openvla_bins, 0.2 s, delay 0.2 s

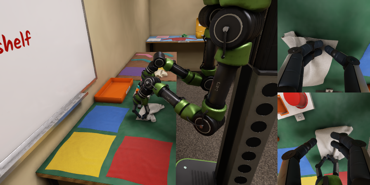R 66 -2 1117, 5 89 45, 93 11 -34, 32, tips 0 -25 145, 12 24 147, -12 24 147. L 17 145 1028, 6 89 45, -98 -4 19, 3, tips 0 10 143, 12 -10 145, -12 -10 145. Base. Camera 614, -6 -89 -46

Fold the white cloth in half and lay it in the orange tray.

128 128 128 128 128 128 63 128 128 128 128 128 128 128 128 128 128 129 128 128 128 128 16 128 124 128 128 132 128 128 131 128 128 128 128
